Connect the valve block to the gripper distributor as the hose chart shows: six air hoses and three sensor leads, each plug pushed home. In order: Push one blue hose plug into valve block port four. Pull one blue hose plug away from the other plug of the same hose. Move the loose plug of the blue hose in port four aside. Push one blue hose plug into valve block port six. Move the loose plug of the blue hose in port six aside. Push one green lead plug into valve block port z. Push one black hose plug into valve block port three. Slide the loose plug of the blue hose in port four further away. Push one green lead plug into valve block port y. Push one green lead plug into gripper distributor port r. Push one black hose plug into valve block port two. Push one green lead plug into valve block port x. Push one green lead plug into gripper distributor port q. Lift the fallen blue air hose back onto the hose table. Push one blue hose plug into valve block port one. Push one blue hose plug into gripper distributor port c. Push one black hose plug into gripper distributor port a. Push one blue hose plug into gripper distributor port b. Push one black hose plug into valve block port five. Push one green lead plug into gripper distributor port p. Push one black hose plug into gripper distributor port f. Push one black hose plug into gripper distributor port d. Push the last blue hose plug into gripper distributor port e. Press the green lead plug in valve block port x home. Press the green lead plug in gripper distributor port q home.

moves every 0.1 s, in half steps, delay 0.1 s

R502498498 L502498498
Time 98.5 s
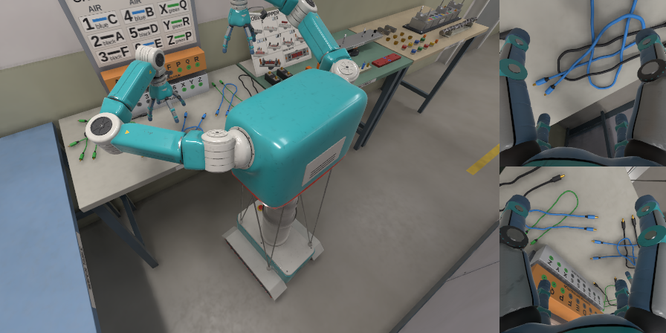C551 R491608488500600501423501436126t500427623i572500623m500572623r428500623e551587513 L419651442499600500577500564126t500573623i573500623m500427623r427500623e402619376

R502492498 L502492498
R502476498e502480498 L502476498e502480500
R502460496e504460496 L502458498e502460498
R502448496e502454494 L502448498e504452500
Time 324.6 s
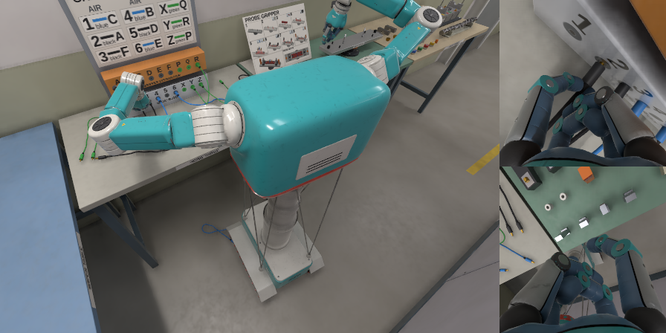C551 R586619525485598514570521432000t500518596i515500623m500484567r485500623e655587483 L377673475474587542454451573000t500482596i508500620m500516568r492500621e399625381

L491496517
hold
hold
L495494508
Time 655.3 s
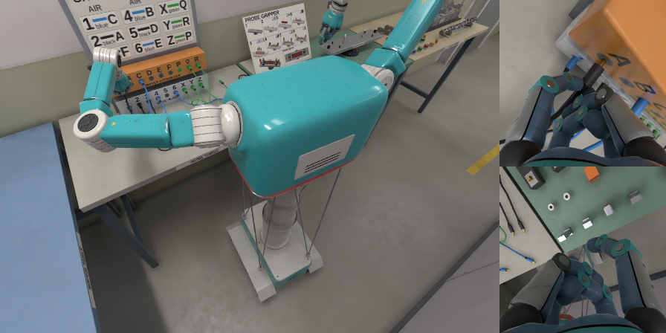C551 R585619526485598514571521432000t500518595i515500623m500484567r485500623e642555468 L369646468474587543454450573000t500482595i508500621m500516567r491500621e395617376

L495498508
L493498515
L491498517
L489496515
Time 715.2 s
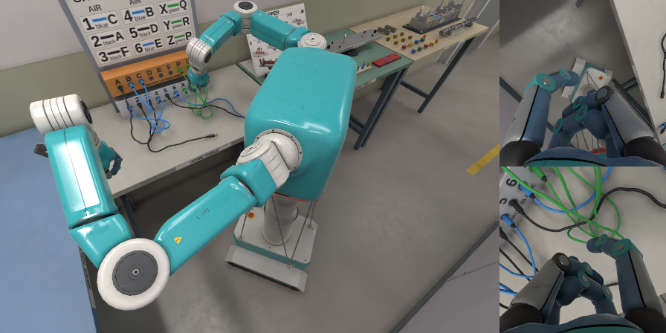C551 R447648474478591536547542422000t500518595i515500623m500484567r485500623e497593516 L411620341485598514427479565000t500482595i515500623m500516566r485500623e455597277

B500498451
R502498502 B500497443
R502498502 L500500502 B500495436
B500493431
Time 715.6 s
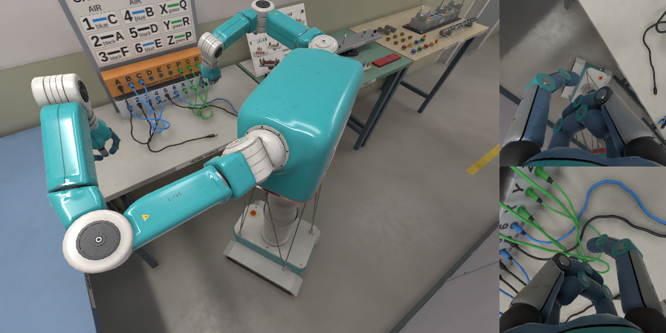C551 R460647487484591539534542416000t500518595i515500623m500484567r485500623e514593520 L403619361487598516438479576000t500482595i515500623m500516567r485500623e438597290

B500491427
B500489425
B499486426
R502498502 B498484431
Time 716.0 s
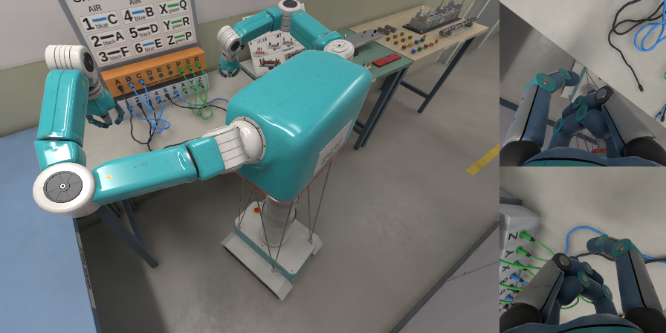C551 R481647502493591542514542410000t500518595i515500623m500484567r485500623e541593522 L396620393491598518457479588000t500482595i515500623m500516567r485500623e415597315

L502496498 B497481434
B497478438
B497476441
B497473449
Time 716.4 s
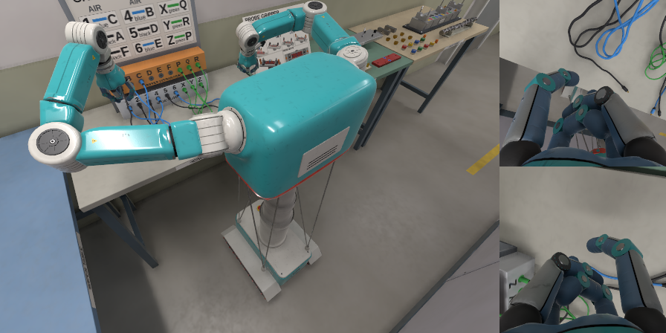C551 R502647511502591542495542410000t500518595i515500623m500484566r485500623e565593518 L397619421495598520476479595000t500482595i515500623m500516567r485500623e398597342

B497471460
B497469466
B497468473
R500498498 L502498496 B498467480
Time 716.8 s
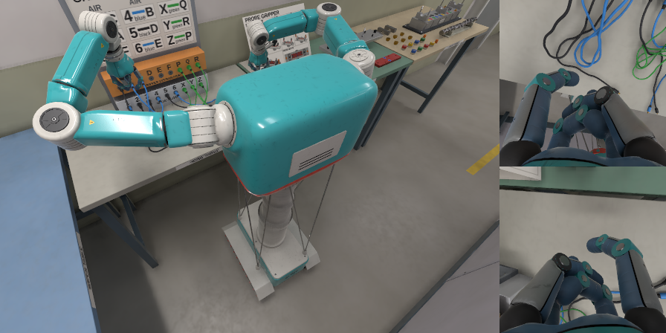C551 R513648514507591542485542410000t500518595i515500623m500484567r485500623e579593513 L399620436497598520486480597000t500482595i515500623m500516567r485500623e391597360

R500496496
hold
hold
L500496498
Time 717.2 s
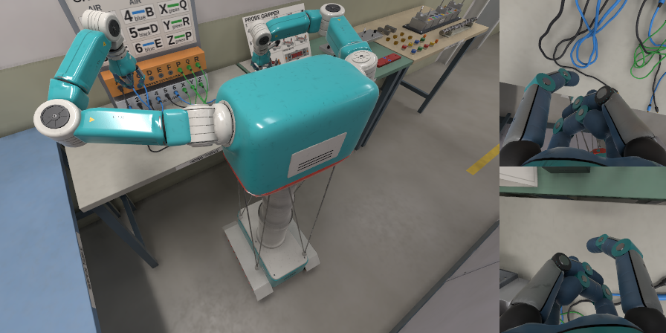C551 R515647513507591542484542411000t500518595i515500623m500484567r485500623e581593512 L400620437497598520488479597000t500482595i515500623m500516567r485500623e390597362

hold
hold
hold
hold
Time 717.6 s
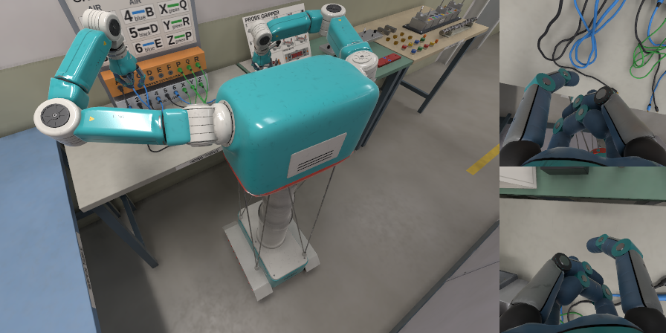C551 R515647513508591542483542411000t500518595i515500623m500484567r485500623e582593511 L400619438497598520489479597000t500482595i515500623m500516567r485500623e390597362

hold
R504496500500498500500 L502500500500502500500 B500500500
R520488502498490500500 L514512497504512500500
R545476507496482500500 L532524494506524500500
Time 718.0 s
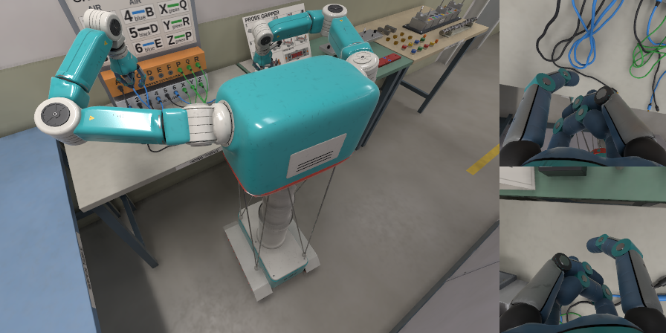C551 R519647513507591541485542410000t500518595i515500623m500484567r485500623e587593510 L402621439499598521494478597000t500482595i515500623m500516567r485500623e390598363

R561466513492468501500 L541542491510536499500
R578458520490456501500 L552558492512546499500
R596450519490452501500 L562560491514554499500
R604448520488450499500 L564560499514556497500
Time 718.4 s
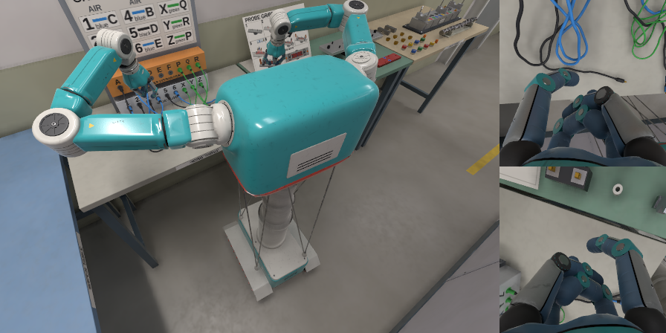C551 R531640518496593537509537407000t500518595i515500623m500484566r485500623e602590510 L410631437505596527520472594000t500482595i515500623m500516567r485500623e391600356

R604450524488450497500 L562564503512556495500
R602450526490450497500 L563566505511558493500
R604450524490450495500 L562566503511558491500
R602450522490450495500 L564564499511556491500
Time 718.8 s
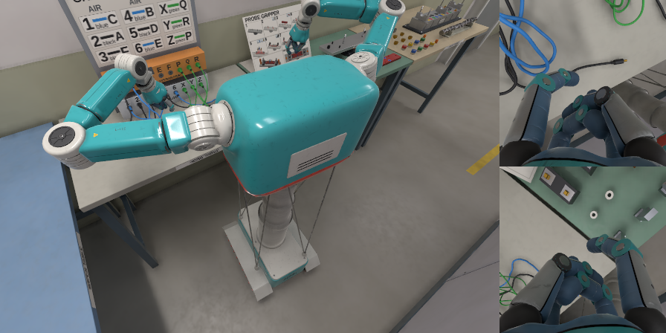C551 R553629523487596526543529415000t500518595i515500623m500484567r485500623e630585500 L424646438522593529556463574000t500482595i515500623m500516567r485500623e391609355

R596452521492454495500 L562566499509556491500
R590458519494460494500 L560568503507554489500
R571472511496474496500 L560570503507552489500
R548488500498488498500 L556572502505546490500
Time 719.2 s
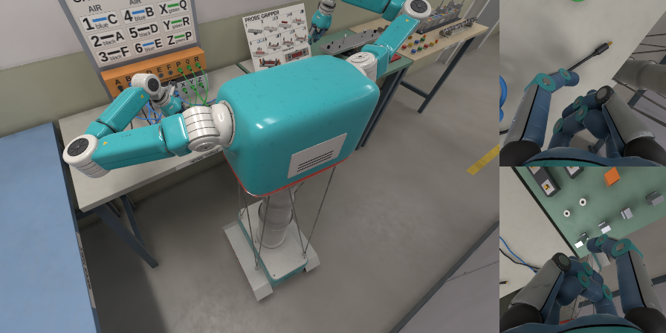C551 R575620528484598515570522432000t500518595i515500623m500484567r485500623e646581485 L440663439542588520579453539000t500482595i515500623m500516567r485500623e393628361

R526496498500496498500 L544570503504532494500
L530564504502516498500
L518548503
L510530501
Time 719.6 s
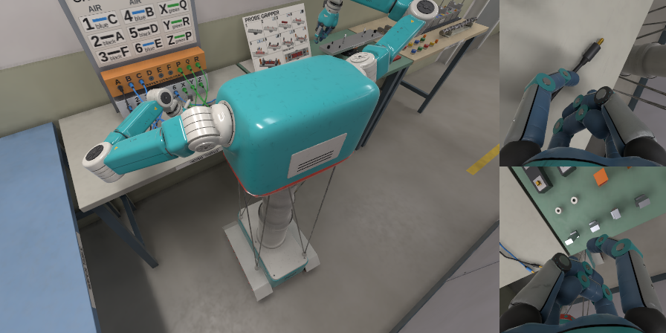C551 R578620528484598514571521433000t500518595i515500623m500484567r485500623e648581483 L447677439548587515583450526000t500482595i515500623m500516567r485500623e396638365

L504514500500500500500
hold
hold
hold
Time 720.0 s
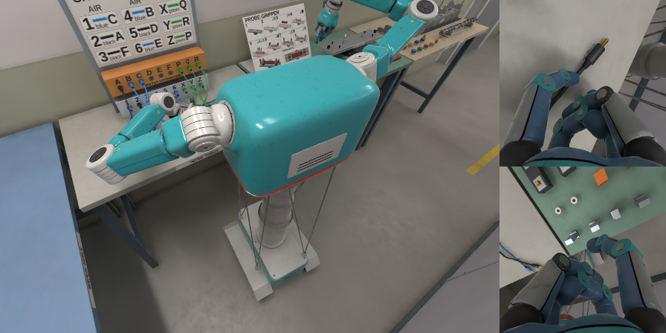C551 R578620528485598514571521433000t500518595i515500623m500484567r485500623e648581483 L448679439548587514583450526000t500482595i515500623m500516567r485500623e397639365

hold
L504500504500504500500
L509504509500508500500
L513506511502510500500
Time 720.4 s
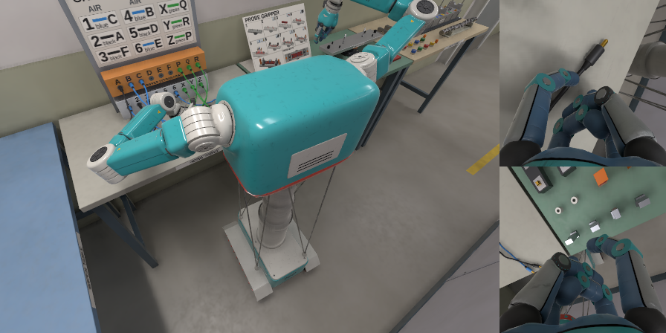C551 R578620528485598514571521433000t500518595i515500623m500484566r485500623e648581483 L448679440548587513583450524000t500482595i515500623m500516567r485500623e397639366

L515506513502512500500
L515508511500512500500
L513512511500510500500
L513516507500506500500
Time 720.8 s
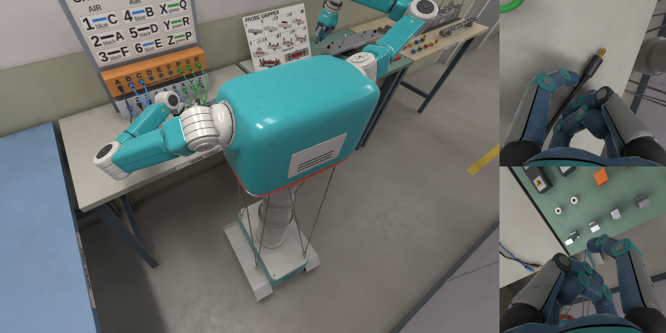C551 R578620528485598514571521433000t500518595i515500623m500484567r485500623e648581483 L452682443549586509585450516000t500482595i515500623m500516567r485500623e398643372

L510516503
L508514501
L506512500
L504506500i501500500
